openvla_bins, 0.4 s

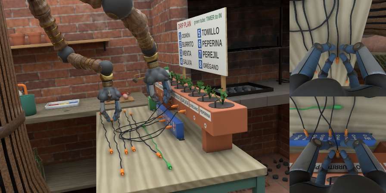R 90 22 1363, 25 94 22, 55 -32 77, 30, tips 0 -25 179, 25 0 179, 0 25 178, -25 0 179. L -186 120 1459, 8 98 20, -56 21 -80, 27, tips 0 23 179, 23 0 179, 0 -23 179, -23 0 179. Base. Camera 434, -9 -98 -20

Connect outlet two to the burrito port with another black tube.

128 131 128 128 128 128 39 128 129 128 127 128 128 128 127 128 129 128 129 128 128 128 128 128 128 35 128 128 128 128 128 128 128 128 128 128 128 128 128 128 128
